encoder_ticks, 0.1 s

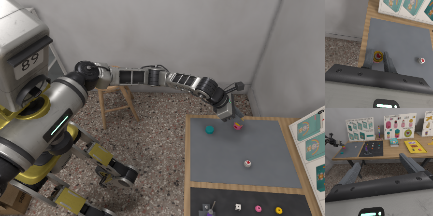R joints -10 58 90 144 -69 89 9, 260 -324 286, 89 34 -29, 39 -91 13, 110. L joints 56 44 -39 88 -144 76 37, 632 343 52, 68 14 -72, 20 -98 0, 26. Torso joints 242. Base. Camera 568 -222 691, -29 60 -74, 93 37 -6
1929,2713,3074,3685,1267,3063,2154,110,2682,2554,1599,3048,415,2917,2469,26,242,0,0,2048

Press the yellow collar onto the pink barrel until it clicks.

1928,2714,3072,3686,1265,3061,2155,110,2674,2554,1597,3044,412,2907,2470,13,242,0,0,2048
